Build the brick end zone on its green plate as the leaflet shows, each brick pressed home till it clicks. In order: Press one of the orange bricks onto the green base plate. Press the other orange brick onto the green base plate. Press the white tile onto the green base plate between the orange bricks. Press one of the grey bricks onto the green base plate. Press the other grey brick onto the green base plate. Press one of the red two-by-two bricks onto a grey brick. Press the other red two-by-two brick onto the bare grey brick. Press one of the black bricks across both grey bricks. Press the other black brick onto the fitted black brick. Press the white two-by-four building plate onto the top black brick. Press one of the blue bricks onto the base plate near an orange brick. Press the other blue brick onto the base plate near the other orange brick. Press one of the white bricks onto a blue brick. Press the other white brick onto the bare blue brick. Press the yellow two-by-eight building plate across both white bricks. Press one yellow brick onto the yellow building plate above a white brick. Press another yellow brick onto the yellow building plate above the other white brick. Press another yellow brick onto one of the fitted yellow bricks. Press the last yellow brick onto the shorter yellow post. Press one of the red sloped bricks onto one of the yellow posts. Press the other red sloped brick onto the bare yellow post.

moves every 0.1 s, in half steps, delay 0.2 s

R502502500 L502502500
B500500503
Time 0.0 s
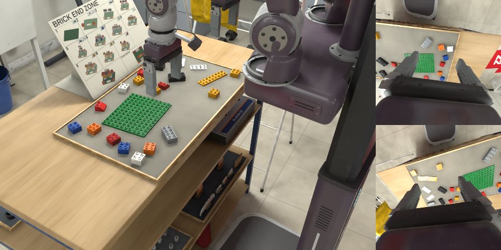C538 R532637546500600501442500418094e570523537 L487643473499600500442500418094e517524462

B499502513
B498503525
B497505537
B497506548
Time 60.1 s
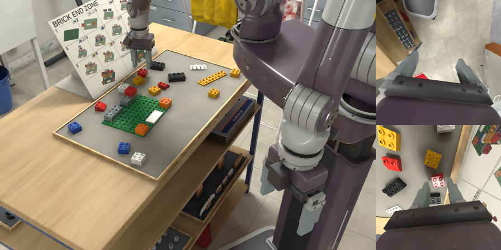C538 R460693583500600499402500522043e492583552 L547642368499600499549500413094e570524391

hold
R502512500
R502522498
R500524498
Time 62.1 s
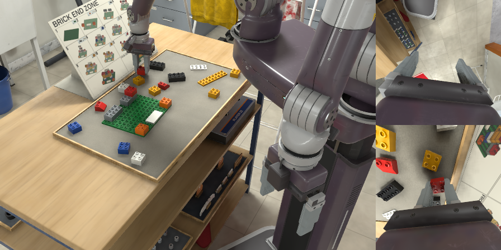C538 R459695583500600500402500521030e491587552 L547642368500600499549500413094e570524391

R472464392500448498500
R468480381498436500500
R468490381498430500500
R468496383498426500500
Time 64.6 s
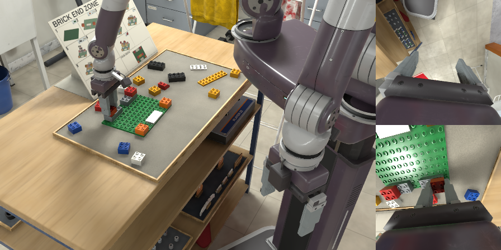C538 R439693512499600500457500410030e473576508 L547643368499600499549500413094e569524391

hold
R502510500
R502504500
R502502500
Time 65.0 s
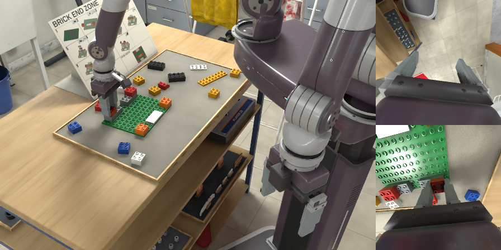C538 R439693512500600500457500410030e473577508 L547643368499600500549500413094e569524391

hold
hold
R502502500500500500516
hold
hold
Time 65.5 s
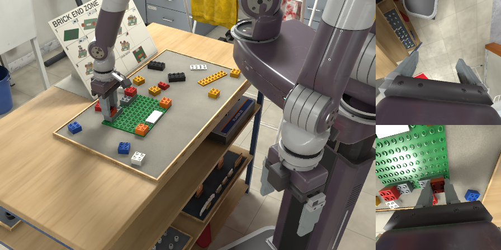C538 R439693512500600500457500410030e473577508 L547642368500600499549500413094e570524391

hold
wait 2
R504472504500498500500
R513448515500496500497
R539454545500490500500
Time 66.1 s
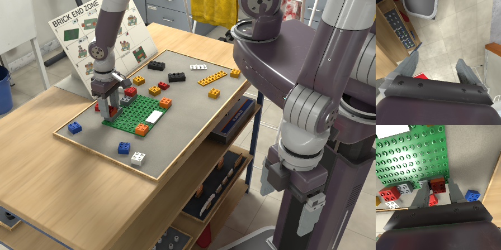C538 R440693512500600500458500409046e473577508 L547643368500600499549500413094e570524391

R567472577500484498500
R580488592500478498500
R582498594500474500500
R582502592500470498500
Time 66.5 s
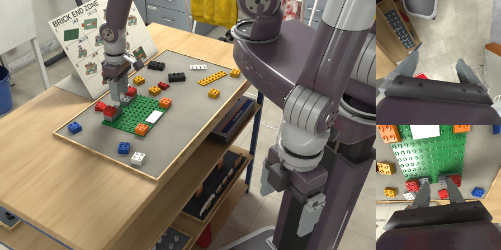C538 R449684524499600500466500406043e478566515 L547643368500600500549500413094e569524391

R582506592500468498500
R580510594502468500500
R582514594502470498500
R582518592502470498500
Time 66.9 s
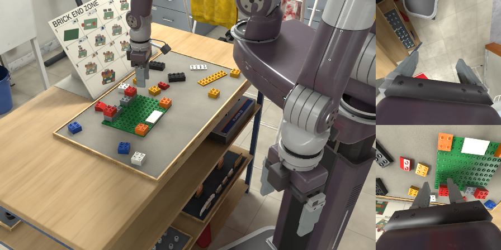C538 R469685547499600499492499400043e489563535 L547643368499600500549500413094e570524391

R580520590502472498500
R574522583502478500500
R565526573502482500500
R548528554502488498500
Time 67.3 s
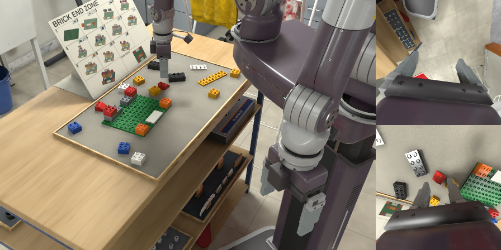C538 R484688565500600499510499401043e498565547 L547642368499600500549500413094e570524391

R532528534502494498500
R515518515
R506506504
R502502500500498500500
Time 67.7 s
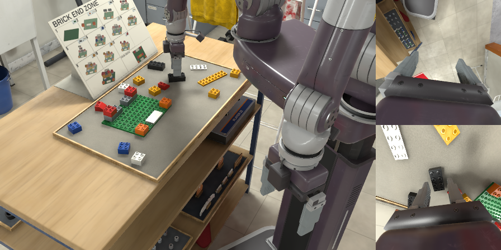C538 R493693575500600500518500402043e506571557 L547642368499600499549500413094e570524391

hold
hold
R502512500
R502522498500502500500
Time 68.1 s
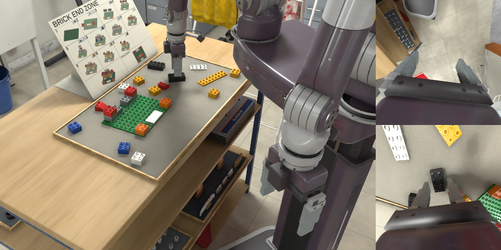C538 R493693576500600500519500402043e506572557 L547642368499600499549500413094e570524391

R500524498
R500524500502500500497
R502518500
R500510500500500500497
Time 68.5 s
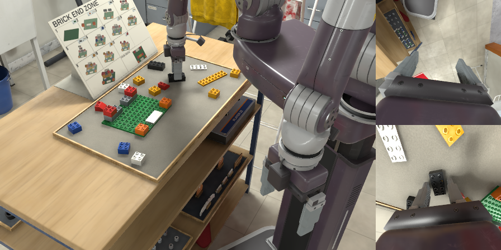C538 R493698575500600500518500402043e506575558 L547642368499600499549500413094e570524391

hold
R500502498500500500497
hold
R502500500500500500497
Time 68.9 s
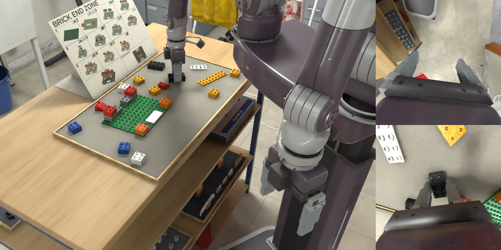C538 R493700575500600500518500402034e505577558 L547642368499600499549500413094e570524391

hold
R500500500500500500497
hold
hold
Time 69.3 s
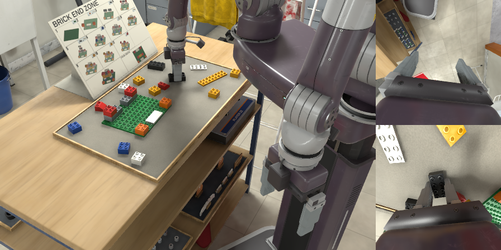C538 R493699576500600500518500402031e505577558 L547642368499600499549500413094e570524391

R496476496500498500490
R489450487500496500490
R465448461500484500490
R440460438500470500500
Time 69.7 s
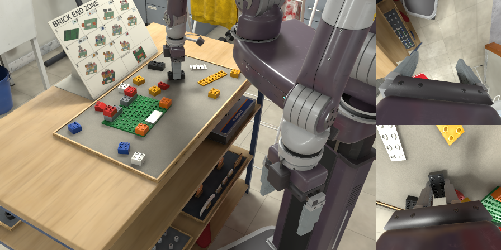C538 R492695575500600500519500402030e505575557 L547642368500600499549500413094e570524391

R427472425500460500500
R423480420498454500500
R424482418498448500500
R424484418498446502500
